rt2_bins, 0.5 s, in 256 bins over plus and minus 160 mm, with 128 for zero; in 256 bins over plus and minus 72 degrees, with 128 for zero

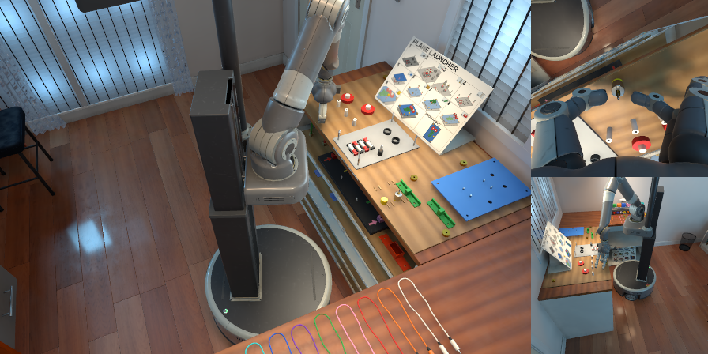R 260 454 850, 0 5 -100, 10 99 4, 36, tips 0 -31 158, 30 119 162, 0 29 160, -30 124 157. Base. Camera 85 -848 1955, -5 65 -76, 100 1 -5

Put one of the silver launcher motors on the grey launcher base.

0 128 128 110 128 128 128 194 128 128 128 128 128 128 128 128 128 128 128 128 128 128 128
